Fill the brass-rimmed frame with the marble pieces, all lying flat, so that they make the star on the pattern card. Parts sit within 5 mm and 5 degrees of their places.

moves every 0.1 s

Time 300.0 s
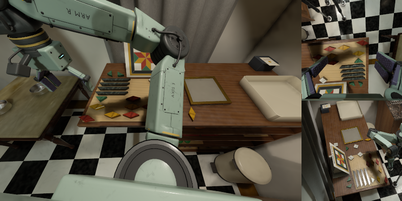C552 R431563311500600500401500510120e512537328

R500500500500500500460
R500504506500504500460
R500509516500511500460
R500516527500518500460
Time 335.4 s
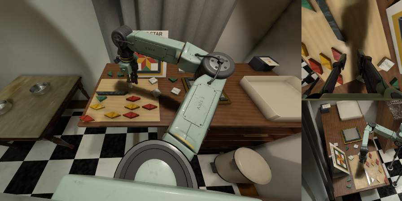C552 R468602362501600500542500591030e547552320

R447500495500483501500
R446500495500483501500
R447501495500484500500
R450502495501485500500
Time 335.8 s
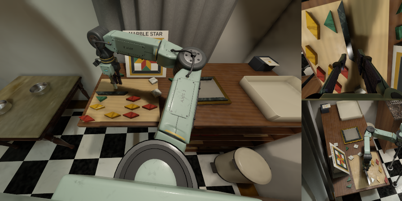C552 R445602360501600499518501598030e529552329

R457506495501486501500
R467510496500488501500
R482512498500493501500
R493512499
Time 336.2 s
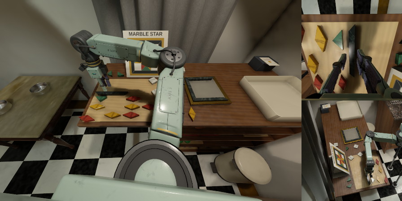C552 R430606358500600499501501600030e517554333

R500509500
R501505500
R500502500500499500500
hold
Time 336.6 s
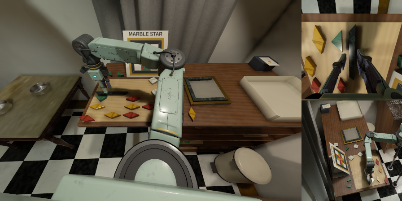C552 R430608358500600500500500600030e517555334

R500500500500500500500
hold
R500501500
R500508500
R500515500
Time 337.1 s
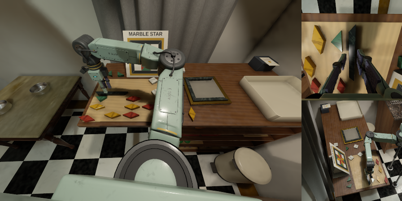C552 R430610358500600500500500600030e517556334

R500517500
R499515500
R500509501
R500505500
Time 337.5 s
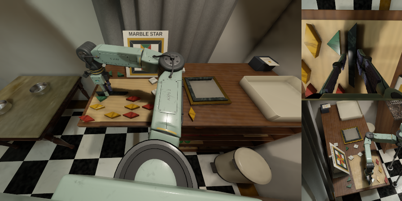C552 R430616358500600500500500600030e517559334

hold
hold
R500500500500500500470
hold
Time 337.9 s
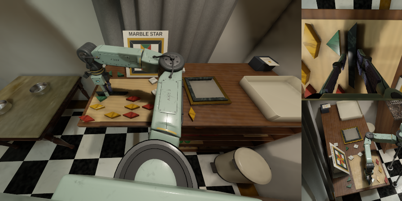C552 R430616358500600500500500600029e517559334

hold
hold
hold
hold
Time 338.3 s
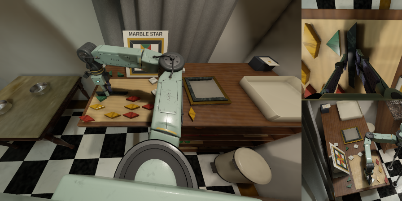C552 R430616358500600500500500600021e517559334

R500499500
R500494500e500501500
R500488500
R500484500
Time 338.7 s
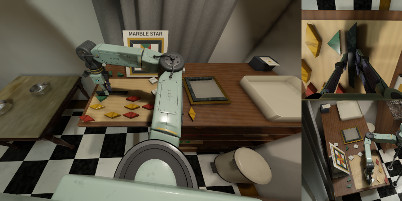C552 R430614358500600500500500600021e517559334

R500483500
R500488500
R500493500
R500496500
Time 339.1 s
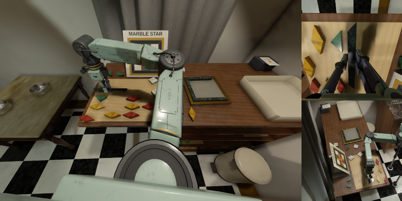C552 R430609358500600500500500600021e517556334

R500498500
hold
hold
R506491500500502500500
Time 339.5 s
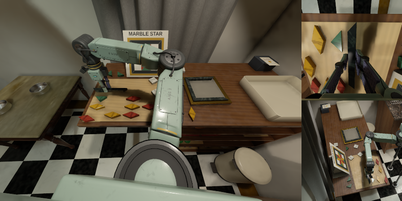C552 R430608358500600500500500600021e517556334

R515482501500505500500
R530482503500509500500
R543487504500511499500
R551493505500512499500
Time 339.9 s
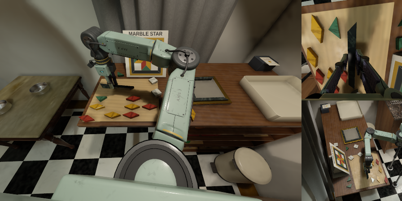C552 R445602359500600500514500599021e527552330

R554497505500513500500
R553499504499513500500
R554500504499513499500
R553500504500512499500
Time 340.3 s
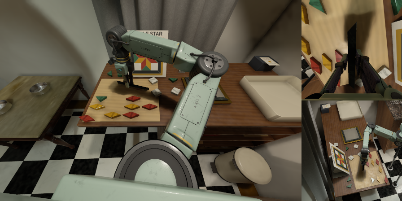C552 R468602361500600500533500595021e546552321

R553500505500512500500
R553499505500513500500
R552499504499513499500
R554499505500513499500
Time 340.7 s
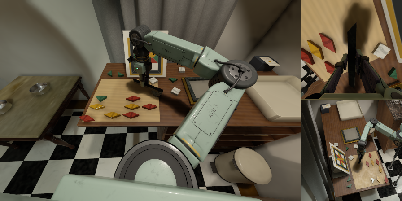C552 R491602363500600500550500587021e561553310

R555499505500513499500e527505473
R555499504500513500500
R552500504500512500500
R554500505500513499500
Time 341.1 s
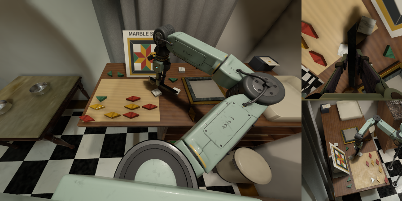C552 R514602365499600500566500575021e572555298

R553499505499512499500
R552499505499512499500
R553499505500513499500
R553499504501513499500
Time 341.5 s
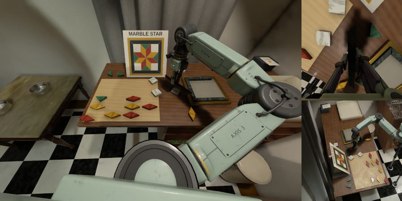C552 R537602367500600500579500561021e577556289

R553500504500512500500
R553500504500512500500
R554500505500513499500
R552499505500513499500
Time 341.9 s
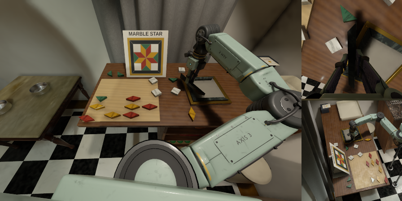C552 R560602369499600500589501546021e581556283

R554499505500513499500
R554499504500513499500
R553499504500512499500
R552499505501512499500
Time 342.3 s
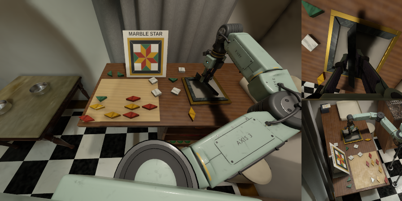C552 R584602370499600499596501528021e581557282

R552499506501512499500
R551500505500512499500
R549502505500512499500
R540507505501510499500
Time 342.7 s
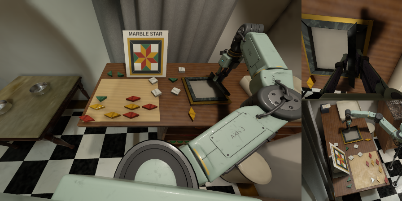C552 R606603372499600500599501510021e579557287

R530511503501508499500
R516512502500505499500
R505512502
R499508502
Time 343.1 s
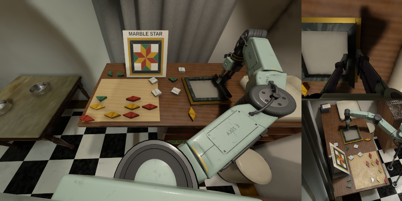C552 R612608373500600500600500504021e578560291

R499504500
hold
hold
hold
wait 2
